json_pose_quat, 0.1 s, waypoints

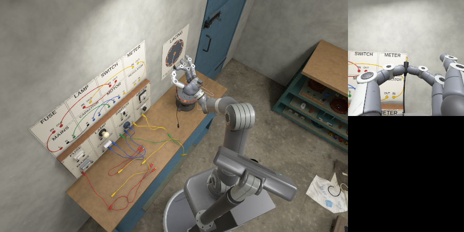R 666 34 1457, 77 46 44, 51 -86 0, 5, tips 0 -15 159, 30 94 176, 0 13 161, -30 94 176. Base. Camera -119 443 2381, 47 -26 -85, -38 -92 7
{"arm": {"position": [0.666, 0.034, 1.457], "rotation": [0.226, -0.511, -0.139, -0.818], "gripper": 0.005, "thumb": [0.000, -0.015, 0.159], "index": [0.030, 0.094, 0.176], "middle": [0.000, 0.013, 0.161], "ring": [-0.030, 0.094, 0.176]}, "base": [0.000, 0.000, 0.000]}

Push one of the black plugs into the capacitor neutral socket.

{"arm": {"position": [0.666, 0.034, 1.458], "gripper": 0.000, "thumb": [0.000, -0.007, 0.154], "middle": [0.000, 0.000, 0.153]}}
